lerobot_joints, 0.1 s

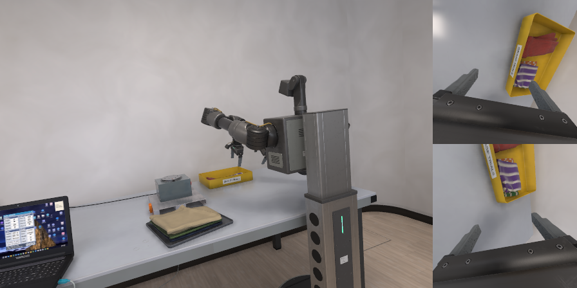R joints 41 0 -41 113 0 -112 -49, 584 -45 205, 67 1 -75, 75 0 67, 110. L joints 111 20 -110 105 -70 -6 82, 587 145 206, 37 0 -93, 93 -3 37, 110. Torso joints 705. Base. Camera -1008 878 545, 93 -35 -12, -36 -93 -11
{"right_j1.pos": 41.2, "right_j2.pos": 0.0, "right_j3.pos": -40.6, "right_j4.pos": 113.2, "right_j5.pos": -0.1, "right_j6.pos": -112.5, "right_j7.pos": -49.3, "right_grip.pos": 100, "left_j1.pos": 111.1, "left_j2.pos": 19.7, "left_j3.pos": -110.1, "left_j4.pos": 104.5, "left_j5.pos": -70.5, "left_j6.pos": -5.6, "left_j7.pos": 82.2, "left_grip.pos": 100, "t1.pos": 705.1, "forward.pos": 0.0, "left.pos": 0.0, "turn_left.pos": 0.0}

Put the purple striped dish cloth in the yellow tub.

{"done": true}
